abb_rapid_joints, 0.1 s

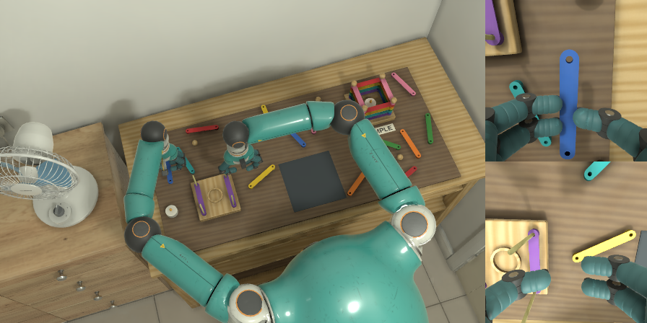R joints 126 31 -82 81 -78 86 -7, 505 58 112, 1 1 -100, -11 -99 -1, 27, tips 0 -22 129, 12 21 130, -12 21 131. L joints 111 59 -80 67 -83 87 104, 637 256 68, 0 1 -100, 31 95 1, 9, tips 0 15 129, 12 -12 130, -12 -11 130. Torso joints 385. Base. Camera -129 252 1585, 40 -13 -91, -44 -90 -7
T_ROB_R: MoveAbsJ [126.1,31.5,-82.1,81.0,-77.9,86.4,-7.5], vmax, fine, tool0;
T_ROB_R: g_MoveTo 26.7;
T_ROB_R: Set_thumb [0.0,-22.5,129.1];
T_ROB_R: Set_index [11.5,21.3,130.4];
T_ROB_R: Set_middle [-11.5,21.4,130.9];
T_ROB_L: MoveAbsJ [110.9,58.5,-79.7,66.5,-83.4,87.3,104.4], vmax, fine, tool0;
T_ROB_L: g_MoveTo 8.9;
T_ROB_L: Set_thumb [0.0,14.9,128.8];
T_ROB_L: Set_index [11.5,-11.5,130.3];
T_ROB_L: Set_middle [-11.5,-10.5,130.3];
Set_torso [384.7];
Set_base [0.0,0.0,0.0];

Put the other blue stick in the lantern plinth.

T_ROB_R: MoveAbsJ [123.7,38.2,-81.7,83.6,-78.3,87.2,-16.4], vmax, fine, tool0;
T_ROB_R: g_MoveTo 27.2;
T_ROB_R: Set_thumb [0.0,-22.4,129.1];
T_ROB_R: Set_index [11.5,21.4,130.3];
T_ROB_R: Set_middle [-11.5,21.5,130.8];
T_ROB_L: MoveAbsJ [112.9,60.5,-78.4,71.0,-82.3,90.0,97.9], vmax, fine, tool0;
T_ROB_L: g_MoveTo 5.4;
T_ROB_L: Set_thumb [0.0,13.0,128.0];
T_ROB_L: Set_index [11.5,-9.6,129.6];
T_ROB_L: Set_middle [-11.5,-8.7,129.5];
Set_base [0.0,0.2,0.0];
